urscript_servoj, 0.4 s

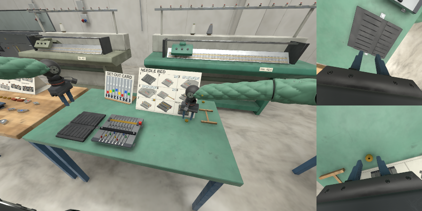R joints 97 32 -112 103 -87 71 -105, 758 -68 42, -1 0 -100, 11 99 0, 42. L joints 2 110 -14 109 106 -73 113, 586 678 192, 0 0 -100, -99 -17 0, 36. Torso joints 665. Base. Head 12 37. Camera 148 22 589, 78 16 -60, 20 -98 0
servoj([1.7014, 0.5579, -1.9485, 1.7893, -1.5265, 1.2450, -1.8243]) # right
rq_move(157) # right
servoj([0.0327, 1.9200, -0.2405, 1.8995, 1.8467, -1.2680, 1.9787]) # left
rq_move(172) # left
set_torso([0.665])
set_base([0.000, 0.000, 0.0000])
set_head([0.2018, 0.6390])

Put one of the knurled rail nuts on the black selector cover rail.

servoj([1.6983, 0.5554, -1.9638, 1.7894, -1.5393, 1.2250, -1.8192]) # right
servoj([0.0321, 1.9201, -0.2408, 1.9012, 1.8454, -1.2667, 1.9807]) # left
set_torso([0.667])
